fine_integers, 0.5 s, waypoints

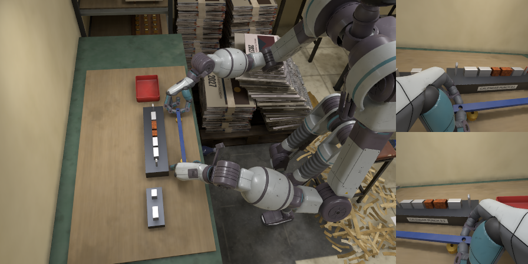R 652 -128 30, 6 62 -78, 99 -11 -1, 2, tips 24 41 133, 28 71 135, 9 56 79. L 659 149 30, 2 -62 -79, -100 -4 1, 2, tips 24 -41 133, 27 -72 135, 8 -55 79. Camera 774 794 1126, -14 -59 -80, -99 16 6
65231,-12768,2964,-19452,-17362,-6638,241,2433,4064,13253,2789,7117,13463,860,5575,7920,65867,14927,3040,18821,-17927,6394,212,2435,-4092,13268,2721,-7153,13489,847,-5536,7865

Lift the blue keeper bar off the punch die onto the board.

65133,-12789,2596,-19464,-17368,-6642,0,2535,4984,12844,2919,6219,13019,862,5584,7921,65781,14892,2745,18833,-17937,6394,0,2556,-5003,12893,2926,-6307,13124,848,-5539,7856
